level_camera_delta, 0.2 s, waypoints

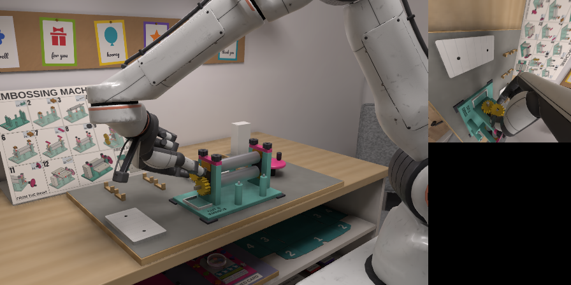R -49 302 832, 78 48 40, -59 36 72, 18, tips 22 39 177, 22 94 178, 9 63 92, -14 60 82, -31 59 74. Base. Camera 415, 0 27 96, 100 -2 0

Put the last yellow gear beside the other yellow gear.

R504501503500500500485t500506499i501494499m500500501r500500500l501500500 B500500500
